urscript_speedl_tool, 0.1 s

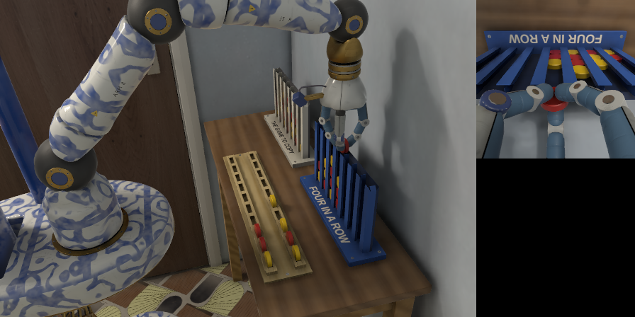R 174 466 750, 1 100 0, 31 0 95, 8, tips 0 -12 145, 9 3 144, -13 8 146. Base. Camera 1425, -5 54 84, 100 9 0

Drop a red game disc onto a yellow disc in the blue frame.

speedl(in_tool([-0.002, 0.003, 0.006, 0.00, 0.00, 0.00]), a=5)
rq_move(202)
set_thumb([0.000, -0.030, 0.007])
set_index([0.032, 0.018, 0.009])
set_middle([-0.031, 0.013, 0.010])
set_base([0.000, 0.000, 0.00])
